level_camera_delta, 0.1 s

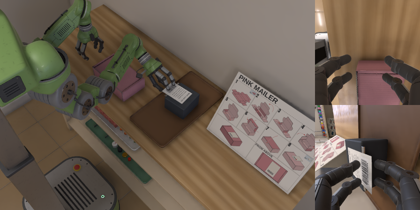R 45 1167 987, 64 54 -54, -42 84 35, 23, tips 18 -20 146, 18 19 146, -18 20 147, -18 -20 147. L -322 1129 1175, 0 100 0, 74 0 67, 58, tips 18 37 146, 18 -37 147, -18 -37 147, -18 37 147. Base. Camera 2110, 0 80 60, 100 0 0

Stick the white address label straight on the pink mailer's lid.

R500500500500500500492t500504500i500495500m500495500r500505500 L500500500500500500501t500500500i500500500m500500500r500500500 B500500500
